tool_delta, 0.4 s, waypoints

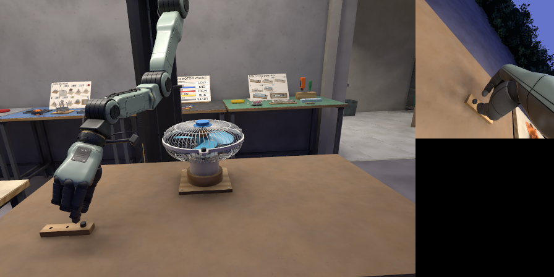R -325 332 520, -26 96 -5, 3 -4 -100, 9, tips 20 36 148, 21 77 150, 8 52 89, -13 49 80. Base. Camera 390, -1 29 96, 100 4 0

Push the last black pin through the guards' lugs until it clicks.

R506499514499500500501t499500501i500498500m500500500r500500499 B500500500
